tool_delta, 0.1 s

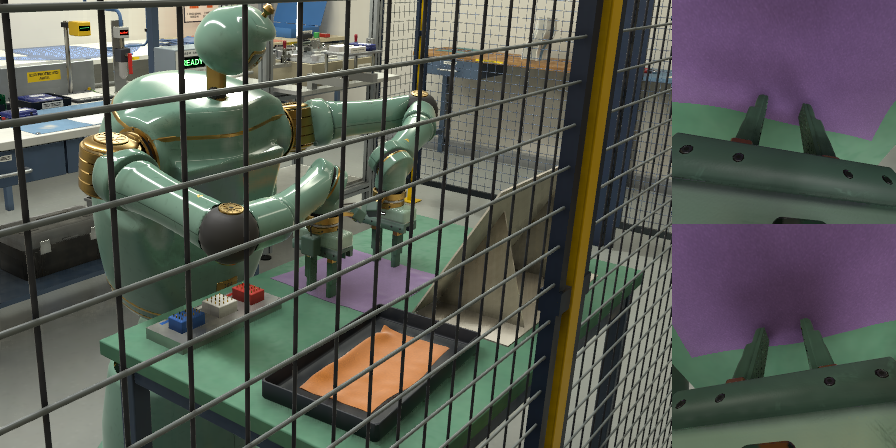R -10 602 1397, 0 100 0, 78 0 -62, 38. L 125 602 1562, 0 100 0, -78 0 63, 37. Base. Camera 615, 1 32 95, 100 -3 0

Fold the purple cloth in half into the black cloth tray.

R500502504500500501490 L499499503500500501491 B500500500
